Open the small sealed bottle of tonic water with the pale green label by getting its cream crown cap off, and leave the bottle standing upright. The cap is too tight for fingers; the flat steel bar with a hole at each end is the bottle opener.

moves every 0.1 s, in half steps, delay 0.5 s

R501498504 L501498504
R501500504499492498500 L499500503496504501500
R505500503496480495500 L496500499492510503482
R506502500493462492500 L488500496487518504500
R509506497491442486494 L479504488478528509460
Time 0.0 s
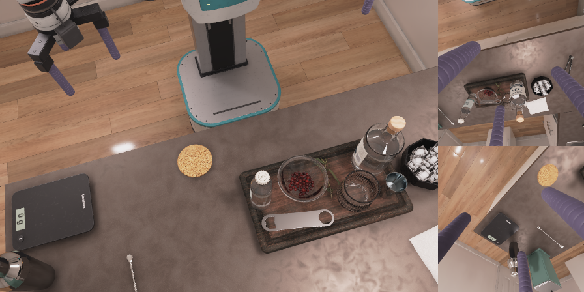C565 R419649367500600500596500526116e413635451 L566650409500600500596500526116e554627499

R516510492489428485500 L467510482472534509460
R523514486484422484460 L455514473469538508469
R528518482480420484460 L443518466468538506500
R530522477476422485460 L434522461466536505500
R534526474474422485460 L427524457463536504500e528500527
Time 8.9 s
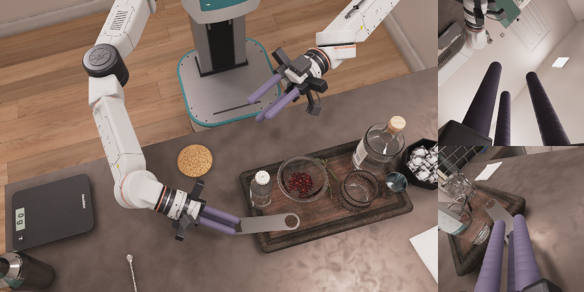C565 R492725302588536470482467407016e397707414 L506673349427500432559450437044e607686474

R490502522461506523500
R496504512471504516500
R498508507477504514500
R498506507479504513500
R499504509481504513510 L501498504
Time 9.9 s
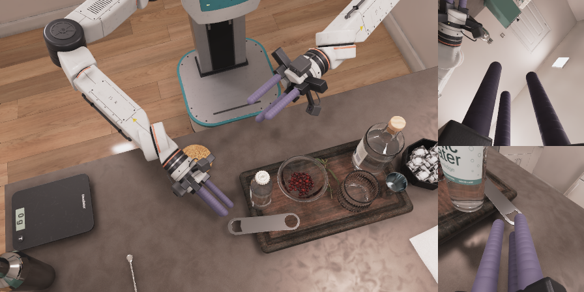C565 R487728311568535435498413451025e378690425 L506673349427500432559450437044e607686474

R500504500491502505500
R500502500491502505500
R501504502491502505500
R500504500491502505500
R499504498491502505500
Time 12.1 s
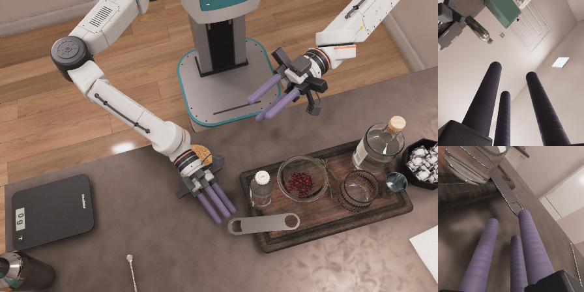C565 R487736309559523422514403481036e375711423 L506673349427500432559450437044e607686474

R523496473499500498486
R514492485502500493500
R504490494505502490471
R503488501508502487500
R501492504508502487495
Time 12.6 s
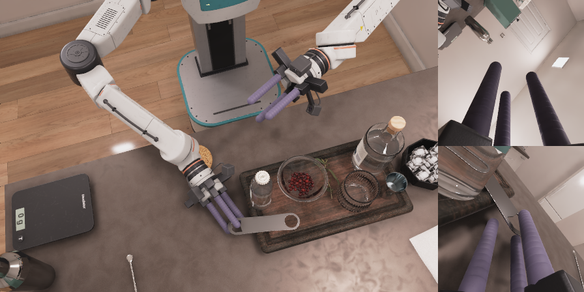C565 R495736301559523422514403482036e386710418 L506673349427500432559450437044e607686474

R501494502505500490495
R501494502503500495500
hold
hold
R499490504
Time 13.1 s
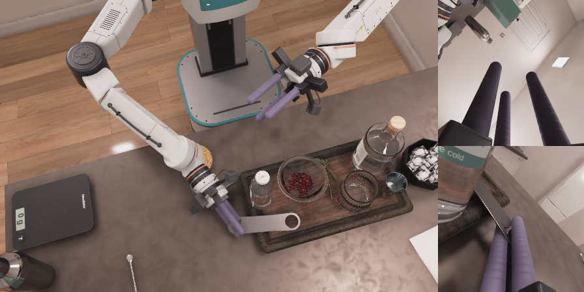C565 R497734298560521423504403477009e388711417 L506673349427500432559450437044e607686474

R499482503
R498462501
R496442499
R489424497
R484414495
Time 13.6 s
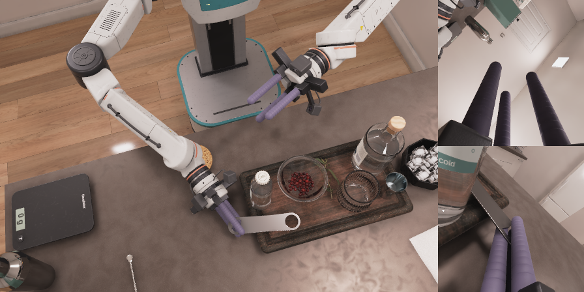C565 R497733298560521423502403476008e388711417 L506673349427500432559450437044e607686474

R481420494e514420510
R484434495e518432509
R487444494e525432511
R490446495e536420513
R493456498500498500500e544416519
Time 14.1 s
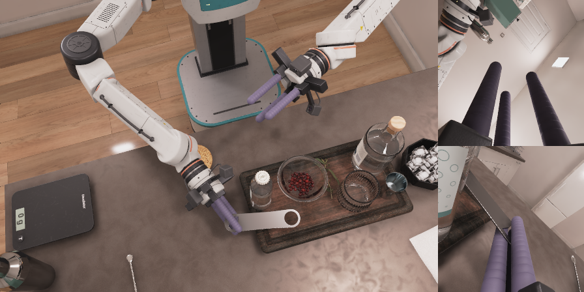C565 R494717297560520423502403476008e388695418 L506673349427500432559450437044e607686474

R491464499e552420518
R491468499e554432518
R491472499e554444516
R493472498e548458512
R494472500500500500500e541468510
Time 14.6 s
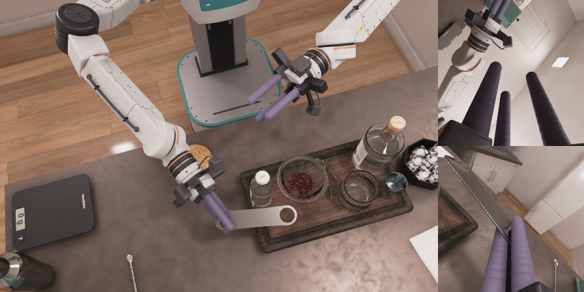C565 R490701294561520424502403476008e394674423 L506673349427500432559450437044e607686474

R494472500
R491460497497496499500
R485440494495488497500
R481428494495482497500
R483428499493476498500
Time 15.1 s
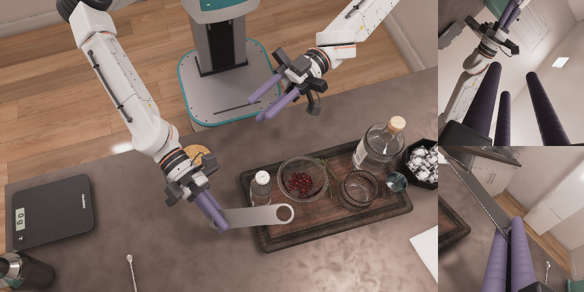C565 R488693293561520424502403476008e405659428 L506673349427500432559450437044e607686474

R483434506491470497500
R485454518490466495500
R489474531489464493500
R495490550487464494500
R502500569487464494500
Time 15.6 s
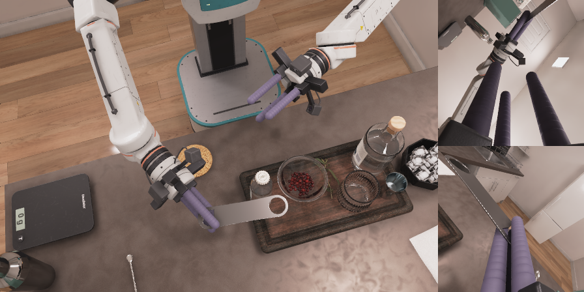C565 R484676291573516434504402481008e412656429 L506673349427500432559450437044e607686474

R509506590487466492500e459512503
R513512603489468491500
R514510592489474493500
R510506568492482496500
R509504539497488499500
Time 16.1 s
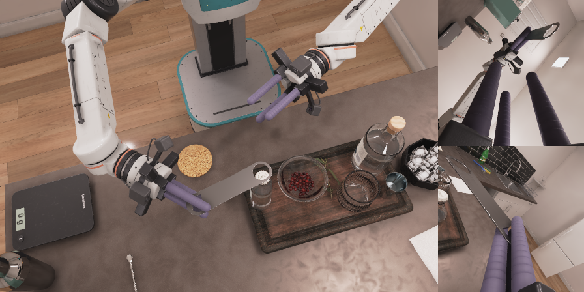C565 R482672301590507458504400492008e404664425 L506673349427500432559450437044e607686474

R506500517
hold
hold
R501496504 L494498496
L487500485
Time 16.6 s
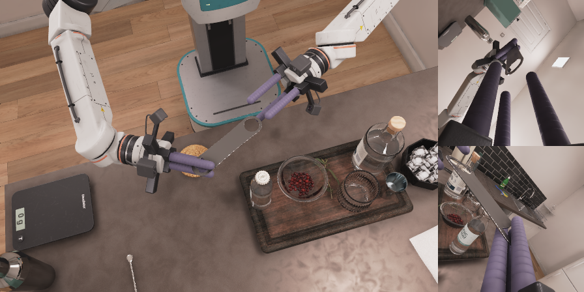C565 R484675321597500477501400500008e393663430 L506673349427500432559450437044e607686474

L477500476499502503500
L470498472
L467500471
R501496504499500498500 L468496475500500500483
L479496482
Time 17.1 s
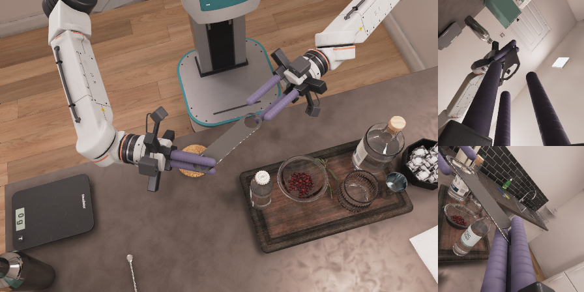C565 R484675321597500477500400500008e393663430 L504673347427500432559450437044e605686472

L489496491
L497498499498498501500
L501498502
hold
L501498504500500500473
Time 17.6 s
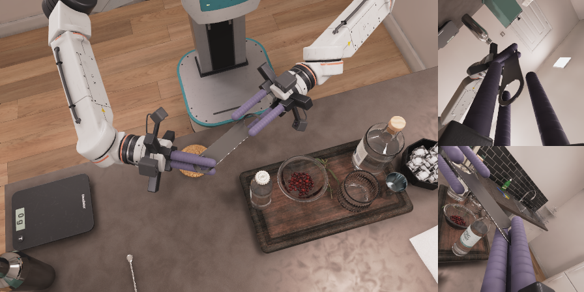C565 R484675321597500477500400500008e393663430 L496673339426499433558450436027e597688464

hold
hold
hold
hold
hold
hold
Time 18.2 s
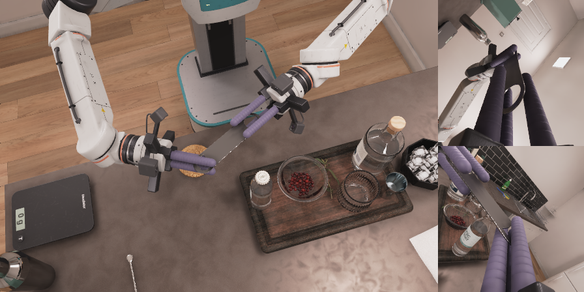C565 R484675321597500477500400500008e393663430 L495674338426499432559450437016e596688463

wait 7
L503496503
hold
hold
hold
R501498504500500500528
hold
hold
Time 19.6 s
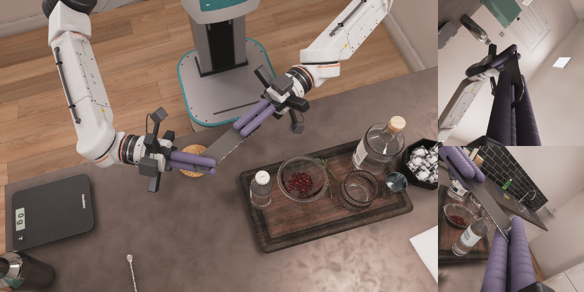C565 R484675321597500477500400500008e393663430 L495673338426499432559450437008e596688463

hold
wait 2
R496498506
R484498508
R468498511
R454498515503502501500
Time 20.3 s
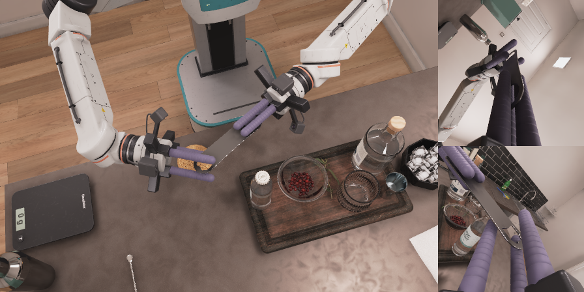C565 R484675321597500477500400500036e393663430 L496673338426499432559450437008e596688463

R453504516509504501516 L504496505502500499500
R465512514518504503500 L508492506505498496500
R489528510524506503540 L516484505511496490500
R513538508528508503540e512484504 L529480505518494484500
R531552505528510503521e522486497 L540474508521492480500
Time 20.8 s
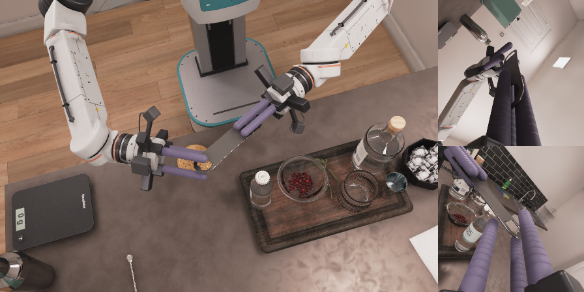C565 R478675322597500476500400499036e388663432 L496673338426499432559450437008e596688463

R545560502528512503500e530490490 L549472507525490479500
R554570499530512503500 L554472505526490477500
R559572495530512501500 L557474506526490477500
R559572493528512501500 L554478505526490477500
R557568494524512503500 L552480506526488477500e453466499
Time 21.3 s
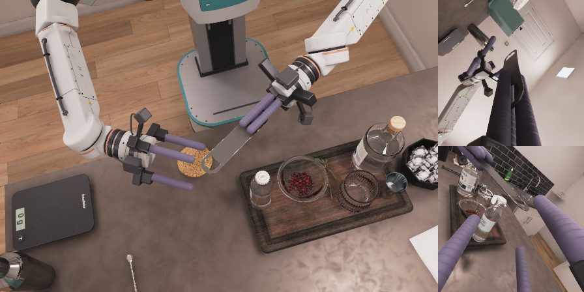C565 R476684324595508470501403477098e386659436 L501670339430516430556452433008e594670470

R546554493517510501500 L546486506524488477500e453476490
R534538495509506501500 L538494506523490480500e448484483
R518518498504502501500 L527498504520492483500
R507506502 L516502503513494487500
L508502504506496492500
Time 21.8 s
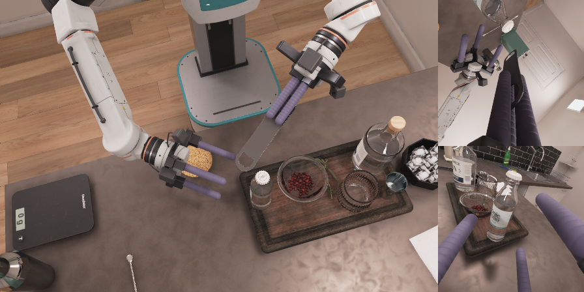C565 R491704322591519464499413451098e396659431 L516664340444547432553458426008e583653476

hold
hold
hold
hold
hold
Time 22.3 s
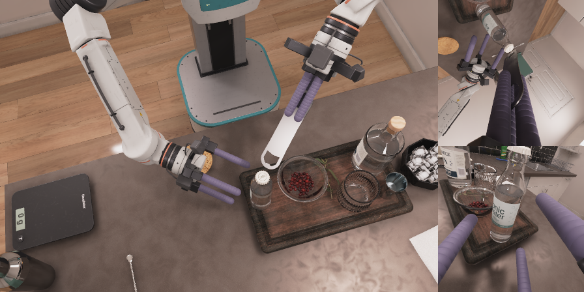C565 R496711321590521463497415447098e400661429 L523664341456565438553462424008e573649473

hold
L501498502
hold
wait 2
R513502496
R530508488 L501498504
